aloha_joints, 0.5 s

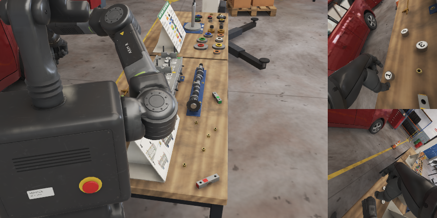R joints 113 -4 -115 59 90 -62 66, 607 71 347, 0 0 -100, 100 0 0, 35, tips 15 13 124, 15 81 125, 6 43 74, -10 41 66, -21 39 60. L joints 60 4 -81 67 23 -78 83, 556 -22 58, 0 0 -100, -97 -26 0, 36, tips 15 -12 124, 15 -82 126, 6 -44 74, -10 -40 66, -22 -39 60. Torso joints 375. Base. Camera -573 -122 860, 82 -17 -55, -21 -98 -1
[1.047, 0.063, -1.413, 1.173, 0.397, -1.361, 1.455, 0.37, 0.015, -0.012, 0.124, 0.015, -0.082, 0.126, 0.006, -0.044, 0.074, -0.010, -0.040, 0.066, -0.022, -0.039, 0.060, 1.981, -0.070, -2.007, 1.029, 1.568, -1.089, 1.160, 0.36, 0.015, 0.013, 0.124, 0.015, 0.081, 0.125, 0.006, 0.043, 0.074, -0.010, 0.041, 0.066, -0.021, 0.039, 0.060, 0.375, 0.000, 0.000, 0.000]

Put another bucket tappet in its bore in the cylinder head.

[1.008, 0.048, -1.427, 1.121, 0.355, -1.304, 1.475, 0.25, 0.015, -0.020, 0.124, 0.015, -0.072, 0.126, 0.006, -0.044, 0.074, -0.010, -0.040, 0.065, -0.022, -0.039, 0.059, 1.980, -0.070, -2.006, 1.029, 1.568, -1.089, 1.159, 0.42, 0.015, 0.009, 0.124, 0.015, 0.085, 0.125, 0.006, 0.043, 0.074, -0.010, 0.041, 0.066, -0.021, 0.039, 0.060, 0.375, 0.000, 0.000, 0.000]
